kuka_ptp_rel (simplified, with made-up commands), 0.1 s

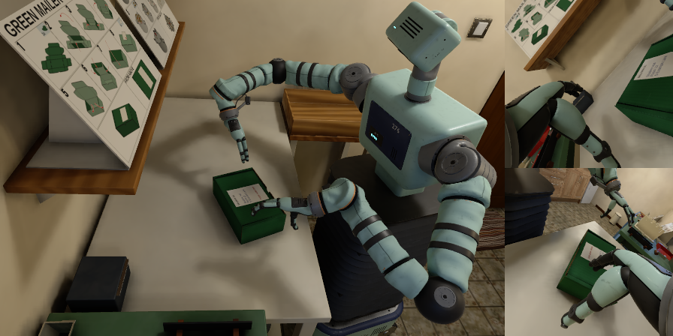R joints 61 67 -47 93 143 -94 -22, 471 -228 135, -22 -1 -98, 5 100 -2, 81, tips 12 -11 103, 17 89 104, 4 90 105. L joints 47 53 -49 135 36 -85 89, 481 102 141, 39 -13 -91, -86 30 -42, 81, tips 12 26 94, 18 -105 95, 3 -105 96. Torso joints 213. Base. Camera 776 648 824, -29 -72 -64, -95 31 8

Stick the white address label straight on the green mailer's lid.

R: PTP_REL {A1 -1.10, A2 2.03, A3 1.17, A4 -1.47, A5 1.10, A6 -0.77, A7 -2.21}
R: GRIP(80.5)
L: PTP_REL {A1 -0.26, A2 2.35, A3 0.69, A4 0.03, A5 1.19, A6 3.04, A7 -1.62}
L: SET_index({index_x 0.0, index_y -1.8, index_z -1.3})
